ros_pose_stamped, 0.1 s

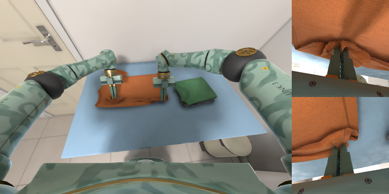R 472 -100 32, -52 -5 -85, 6 -100 2, 3. L 489 187 28, -62 -5 -79, 10 -100 -1, 4. Base. Head 0 56. Camera 159 0 507, 56 0 -83, 0 -100 0
right_pose: {position: {x: 0.4725, y: -0.1004, z: 0.0320}, orientation: {x: 0.962, y: 0.029, z: -0.271, w: 0.016}}
right_gripper: {position: 0.0033}
left_pose: {position: {x: 0.4886, y: 0.1872, z: 0.0284}, orientation: {x: 0.944, y: 0.047, z: -0.327, w: 0.013}}
left_gripper: {position: 0.0037}
base: {forward: 0.0000, left: 0.0000, turn_left: 0.000}
head: {pan: 0.000, tilt: 0.977}

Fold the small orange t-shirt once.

right_pose: {position: {x: 0.4700, y: -0.0984, z: 0.0325}, orientation: {x: 0.962, y: 0.030, z: -0.271, w: 0.017}}
right_gripper: {position: 0.0000}
left_pose: {position: {x: 0.4887, y: 0.1873, z: 0.0282}, orientation: {x: 0.944, y: 0.047, z: -0.327, w: 0.013}}
left_gripper: {position: 0.0031}
base: {forward: 0.0000, left: 0.0001, turn_left: 0.000}
head: {pan: 0.002, tilt: 0.978}
